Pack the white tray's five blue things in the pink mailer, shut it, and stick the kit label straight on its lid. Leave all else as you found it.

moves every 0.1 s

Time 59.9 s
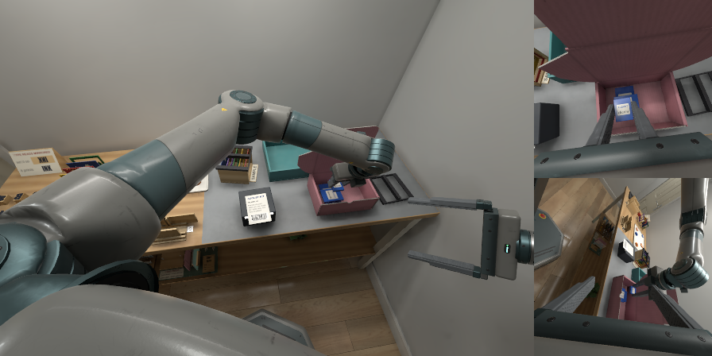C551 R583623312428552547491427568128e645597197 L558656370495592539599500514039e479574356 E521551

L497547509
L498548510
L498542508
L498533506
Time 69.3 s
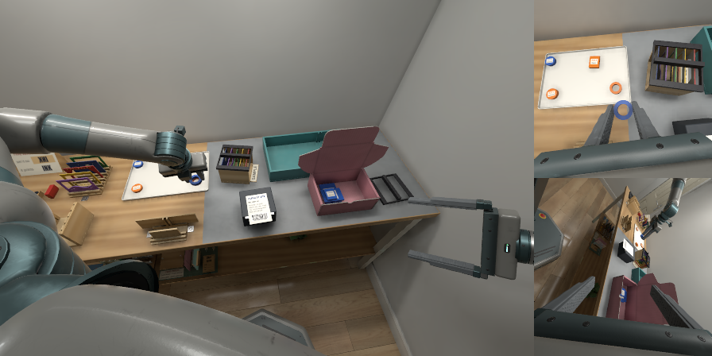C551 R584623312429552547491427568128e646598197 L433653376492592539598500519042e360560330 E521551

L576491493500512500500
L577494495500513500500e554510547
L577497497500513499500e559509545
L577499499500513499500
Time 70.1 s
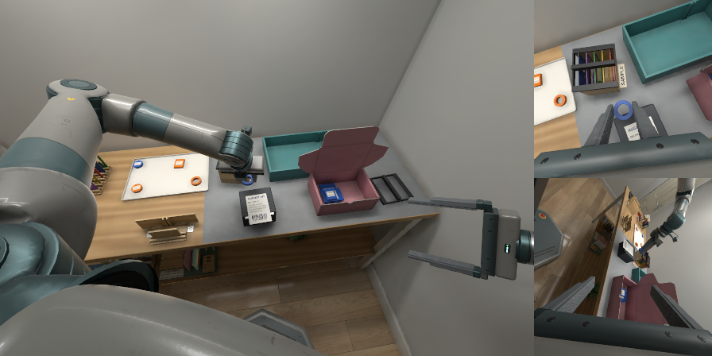C551 R584624312429552547491427568128e646597197 L481652375503592539600500492042e395566355 E521551

L578501501500514500500e568504525
L577500501500514499500e567504520
L577500501500513499500e567503517
L576499501500513499500
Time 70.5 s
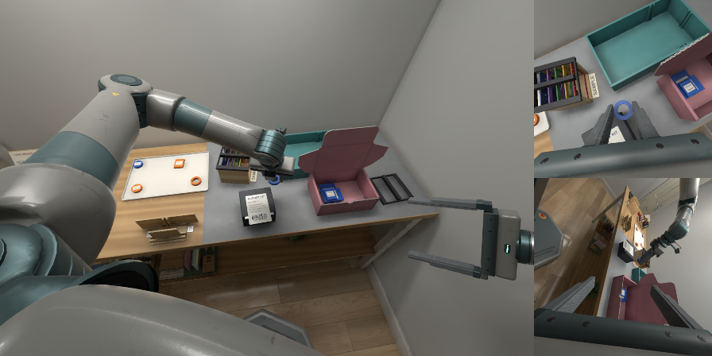C551 R583623312429552547491427568128e646597197 L505653375508592538597501477042e416567363 E521551

L577499500500512499500
L577498500500512499500
L577497500500512499500e567502503
L576497501501512499500e566501500
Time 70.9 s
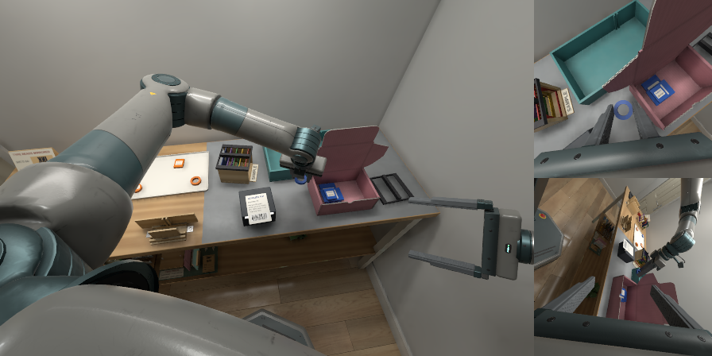C551 R583623312429552547491427568128e646597197 L530653375513592536594500465042e437569365 E521551

L576496501501512499500e567500497
L576497501501511499500e566500494
L576496501500510499500
L575496501500509499500
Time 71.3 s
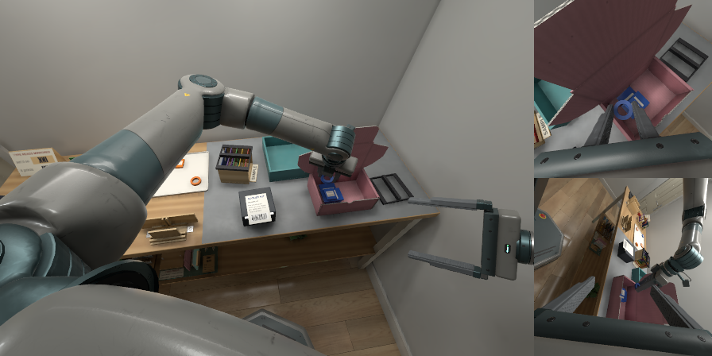C551 R583623312428552547491427568128e645597197 L553652376517592534589500454042e457568364 E521551

L572496501500509499500
L563501501501508499500
L551507502501506499500
L532508502501504499500
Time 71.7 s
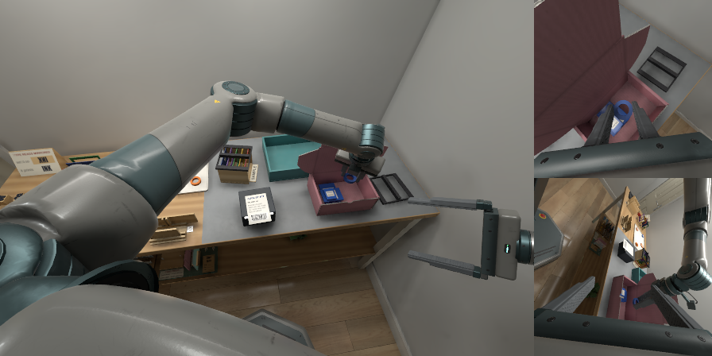C551 R583623312428552547491427568128e645597197 L573653376520592533585500447042e475570359 E521551

L516505501
hold
hold
hold
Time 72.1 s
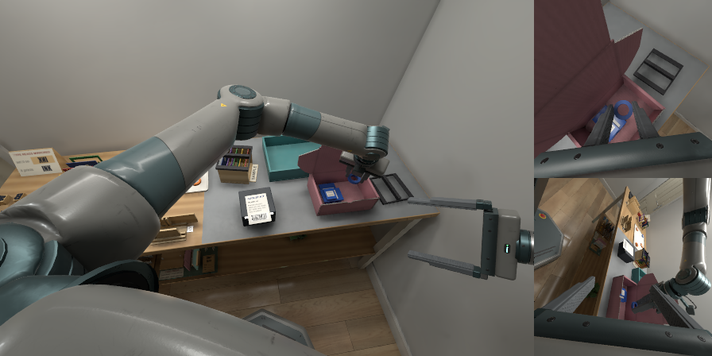C551 R583623312428552547491427568128e645597197 L576654376521592533584500446042e479571357 E521551

hold
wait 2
L498499500
L497499500
hold
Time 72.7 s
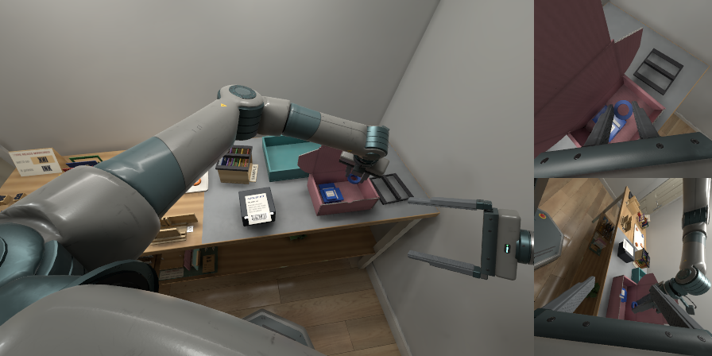C551 R583623312428552547491427568128e645597197 L576654376521592533584500446042e479571357 E521551

hold
hold
L499513501
L500528504
L502543506
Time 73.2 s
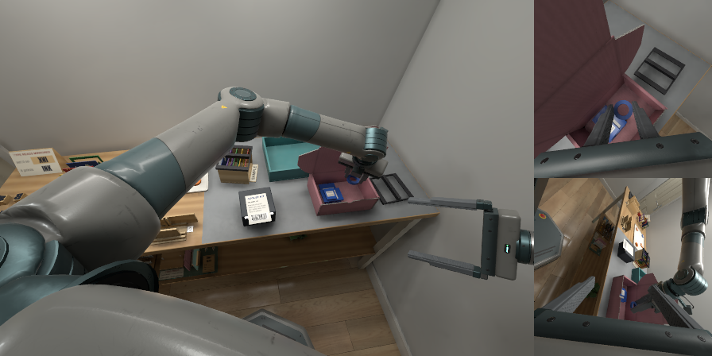C551 R583623312428552547491427568128e645597197 L576657377521592533584500446042e479573357 E521551

L504548507
L504547507e515528485
L503542507e514524486
L502533505
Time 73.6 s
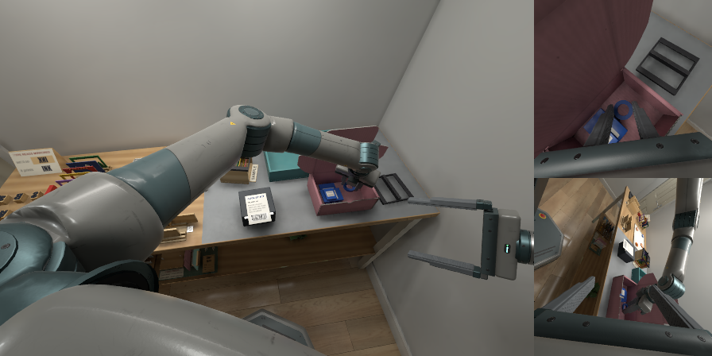C551 R583623312428552547491427568128e645597197 L577672379521592533584500446042e483582352 E521551

L501526504
L500515502
L500508500500500500511
hold
